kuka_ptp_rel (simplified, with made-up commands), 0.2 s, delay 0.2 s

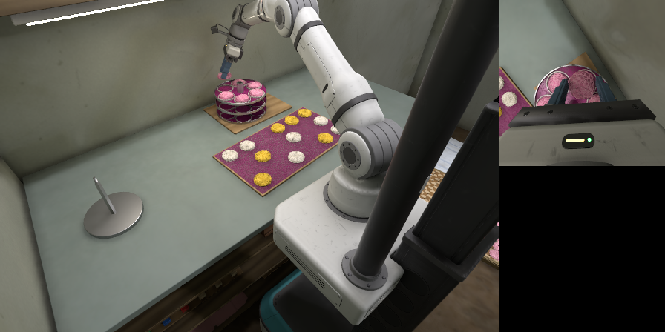R joints 13 56 53 26 66 96, 801 -78 977, 20 37 -91, 88 -48 0, 53. Torso joints 500. Base. Camera -183 499 1469, 61 -42 -67, -60 -80 -4

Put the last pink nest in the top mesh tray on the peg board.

PTP_REL {A1 -0.01, A2 0.23, A3 0.33, A4 0.14, A5 -0.52, A6 -0.29}
GRIP(50.8)
